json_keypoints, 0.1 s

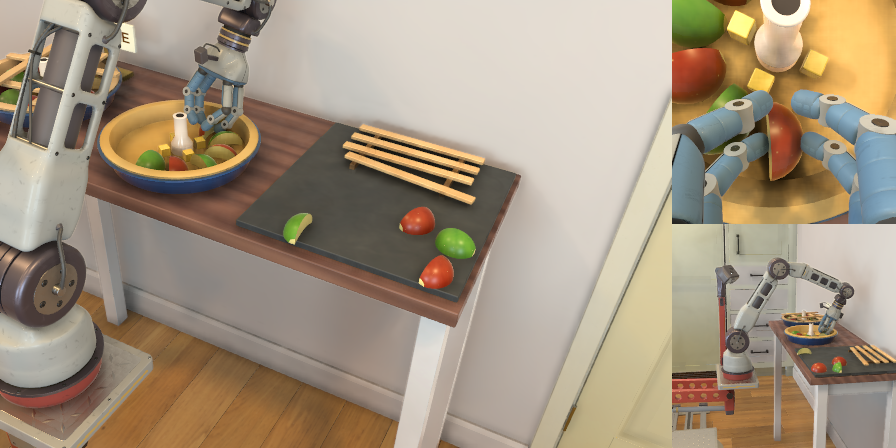R 788 4 48, -42 15 -90, 14 99 10, 12, tips 19 -15 145, 18 13 145, -18 20 146, -18 -19 146. Base. Camera -177 -669 683, 75 30 -60, 42 -91 7
{"arm": {"points": [837.8, -14.3, 155.8, 785.6, -11.9, 46.6, 790.1, 19.8, 49.8], "thumb": [18.7, -15.1, 145.0], "index": [18.4, 13.1, 144.5], "middle": [-18.4, 20.0, 146.3], "ring": [-18.4, -19.2, 146.3]}, "base": [0.0, 0.0, 0.000]}

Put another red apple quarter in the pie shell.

{"arm": {"points": [837.6, -14.4, 150.6, 785.1, -15.2, 41.0, 790.5, 23.0, 44.9], "thumb": [18.7, -19.6, 146.0], "index": [18.4, 18.6, 146.0], "middle": [-18.4, 19.0, 145.8], "ring": [-18.4, -18.7, 145.8]}}
